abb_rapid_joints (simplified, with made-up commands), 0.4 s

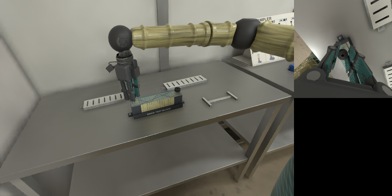R joints 90 -2 96 87 -90 -96 -137, 635 308 111, -1 0 -100, 72 -70 0, 25. Torso joints 606. Base. Camera 95 359 457, 80 -17 -57, -27 -96 -10
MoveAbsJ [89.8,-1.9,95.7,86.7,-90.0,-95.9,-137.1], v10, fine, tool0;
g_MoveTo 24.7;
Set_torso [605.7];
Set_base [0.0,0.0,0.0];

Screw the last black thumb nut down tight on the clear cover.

MoveAbsJ [90.0,-1.9,95.6,86.6,-89.9,-95.5,-135.0], v10, fine, tool0;
g_MoveTo 0.3;
Set_torso [604.3];
Set_base [0.1,0.0,0.0];
